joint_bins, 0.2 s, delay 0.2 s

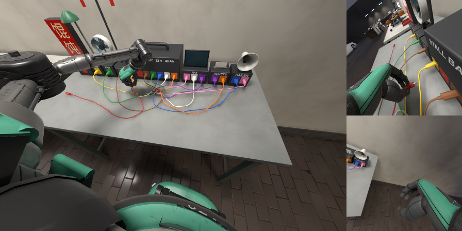R joints 102 79 -40 111 -97 113 -140, 394 -386 415, 1 1 -100, 96 -27 0, 24, tips 15 27 124, 24 66 125, 6 66 125, -10 40 66, -21 39 59. L joints 90 56 -93 82 56 -105 138, 535 448 54, 10 9 -99, 36 -93 -5, 6, tips 15 -35 125, 24 -57 125, 6 -55 125, -10 -43 56, -22 -42 51. Torso joints 230. Base. Head 21 46. Camera 134 29 452, 54 25 -80, 36 -93 -5

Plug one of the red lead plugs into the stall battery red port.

128 128 128 128 128 128 128 63 128 128 128 128 128 128 128 128 128 128 128 128 128 128 128 128 128 128 128 128 128 128 0 128 128 128 128 128 128 128 128 128 128 128 128 128 128 128 128 128 128 128 128 128
